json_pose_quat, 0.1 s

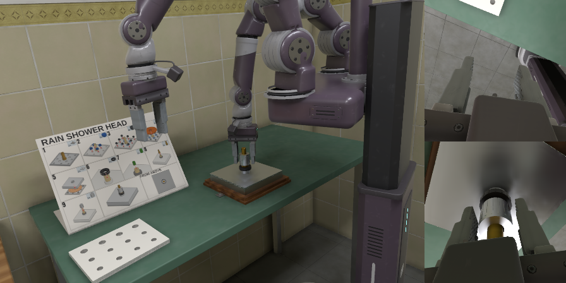R 283 88 92, 1 1 -100, -92 -40 -1, 48. L 261 492 311, 0 -1 -100, -1 -100 1, 52. Base. Camera -315 974 510, 61 -73 -31, -79 -61 -10
{"right": {"position": [0.283, 0.088, 0.092], "rotation": [0.004, -0.837, 0.548, -0.001], "gripper": 0.048}, "left": {"position": [0.261, 0.492, 0.311], "rotation": [0.006, 1.000, -0.004, 0.001], "gripper": 0.052}, "base": [0.000, 0.000, 0.000]}

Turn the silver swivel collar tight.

{"right": {"position": [0.282, 0.088, 0.092], "rotation": [0.004, -0.943, 0.333, 0.001]}}
